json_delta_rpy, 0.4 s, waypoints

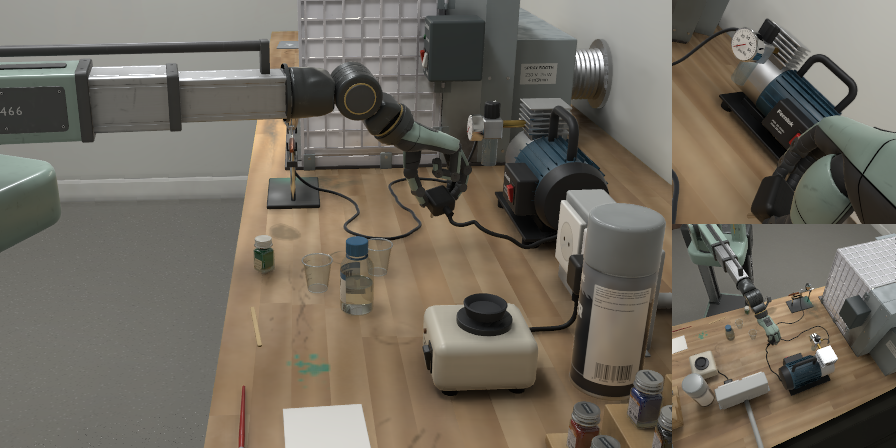R 665 462 981, 17 8 -98, 71 68 18, 34, tips 16 21 124, 24 69 125, 7 69 126, -10 42 56. Camera 1004 -724 1442, -37 85 -39, 92 40 -1

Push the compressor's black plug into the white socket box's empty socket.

{"arm": {"position": {"x": 34.8, "y": -29.6, "z": -0.4}, "rotation": {"roll": 17.8, "pitch": 4.8, "yaw": -20.7}, "grip": 0.19, "thumb": {"thumb_x": 3.2, "thumb_y": 34.0, "thumb_z": -11.5}, "index": {"index_x": -2.3, "index_y": -17.0, "index_z": -5.1}, "middle": {"middle_x": -0.9, "middle_y": -19.2, "middle_z": -7.8}, "ring": {"ring_x": 0.0, "ring_y": -0.4, "ring_z": 0.7}}}
